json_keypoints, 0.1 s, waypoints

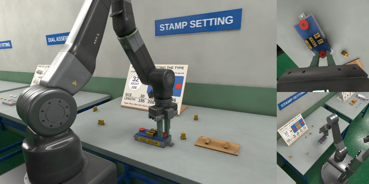R 431 -150 45, 0 0 -100, 91 -41 0, 23. Base. Camera -179 -455 392, 80 55 -24, 55 -83 -5
{"arm": {"points": [430.8, -149.9, 165.1, 411.2, -141.0, 45.1, 450.5, -158.6, 45.1]}, "base": [0.0, 0.0, 0.000]}

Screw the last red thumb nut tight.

{"arm": {"points": [430.8, -149.8, 165.2, 424.7, -141.6, 45.2, 436.8, -157.7, 45.2]}, "base": [0.0, -0.5, -0.001]}
